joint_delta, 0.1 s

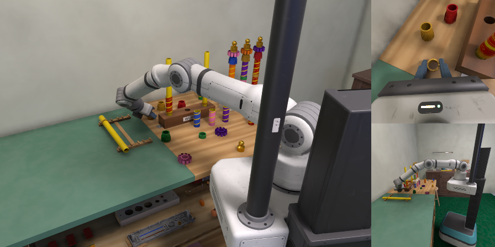R joints -41 80 46 -54 60 -68, 730 369 798, 54 -46 -70, -65 -76 0, 31. Torso joints 531. Base. Camera -639 410 1547, 85 -13 -50, -14 -99 1

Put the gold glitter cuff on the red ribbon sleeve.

R500497503501500499494
